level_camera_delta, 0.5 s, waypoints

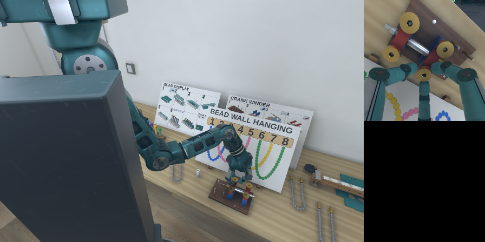R 212 656 519, -1 100 0, -91 -1 40, 28, tips 0 -22 153, 19 11 153, -20 11 153. Base. Camera 738, -2 56 83, 100 3 0

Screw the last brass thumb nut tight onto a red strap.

R501500499500469499478t500511497i487493495m512493496 B500500500
